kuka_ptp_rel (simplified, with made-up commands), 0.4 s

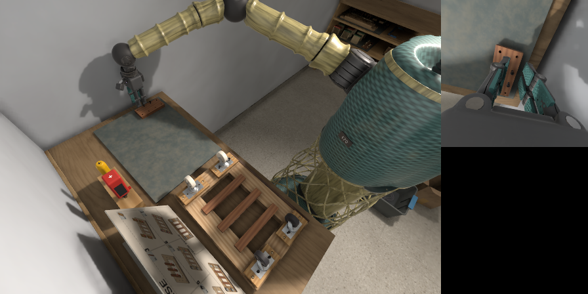R joints 110 47 45 63 -63 -71 -21, 890 -570 943, 0 0 -100, 45 -89 0, 29. Torso joints 666. Base. Camera 821 259 1652, -25 -52 -81, -94 33 8

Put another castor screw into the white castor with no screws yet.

PTP_REL {A1 -0.34, A2 -0.15, A3 -0.08, A4 -0.15, A5 0.11, A6 0.31, A7 -0.04}
